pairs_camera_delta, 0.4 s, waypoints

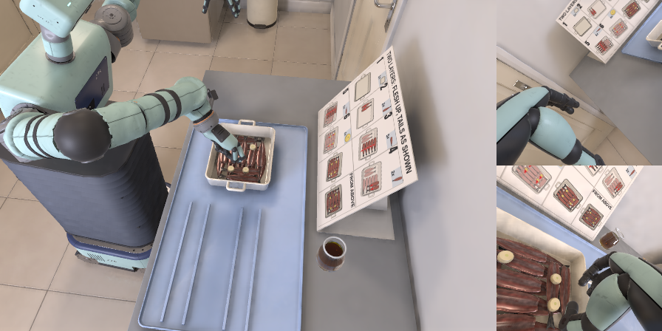R -49 -20 948, 3 60 80, 80 47 -38, 15, tips 14 20 90, 15 59 92, 5 37 61. L -85 -467 1085, 0 59 81, -98 -16 12, 81, tips 13 10 103, 18 -89 104, 3 -90 105. Base. Camera 827, 0 -59 -81

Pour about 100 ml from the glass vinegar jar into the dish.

R: position x=+0 y=-3 z=-5 rotation rx=+0.0 ry=+0.0 rz=+0.1 grip=+1 thumb thumb_x=+0 thumb_y=-1 thumb_z=+1 index index_x=-1 index_y=+1 index_z=+1 middle middle_x=+0 middle_y=+0 middle_z=+2 | L: position x=+1 y=+0 z=+0 | base forward=+0 left=+0 turn_left=+0.0
